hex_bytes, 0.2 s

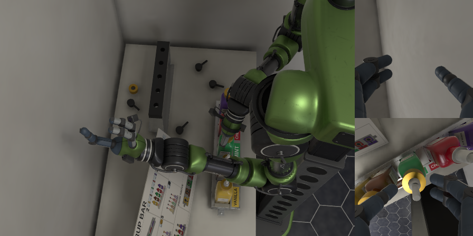R 160 1329 542, 1 100 7, 46 -7 88, 47, tips 0 -33 145, 12 31 146, -12 31 146. L -189 856 363, -47 -88 1, -88 47 3, 63, tips 0 41 146, 12 -40 147, -12 -40 146. Base. Camera 1548, -1 91 41, 100 1 0

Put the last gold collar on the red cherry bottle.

8738285D781F7F77A9A058008008008008008008008008008008008008008008007F2800800800800800800800800800800800800
